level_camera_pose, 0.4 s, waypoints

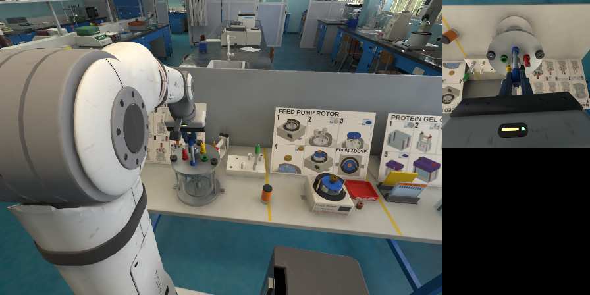R -101 389 560, 2 93 37, -100 0 4, 17. Base. Head -80 37. Camera 1458, 0 60 80, 100 0 0
R475597390502593537400500504017 B500500500 E500500

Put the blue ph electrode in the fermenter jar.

R475611390502593537400500504008
